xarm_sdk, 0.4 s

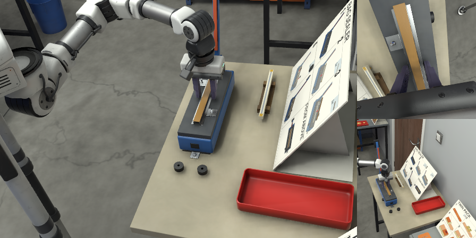R 670 -162 87, -1 0 -100, -70 72 1, 34. Base. Camera 224 -1037 941, 27 67 -69, 86 -48 -14
arm.set_servo_cartesian([670.3, -162.1, 87.3, 179.7, -0.1, -135.8])
arm.set_gripper_position(264)
base.move(0.0, 0.0, 0.0)

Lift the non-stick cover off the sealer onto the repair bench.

arm.set_servo_cartesian([670.5, -162.2, 87.9, 179.7, -0.1, -135.8])
arm.set_gripper_position(71)
base.move(0.1, 0.2, 0.0)
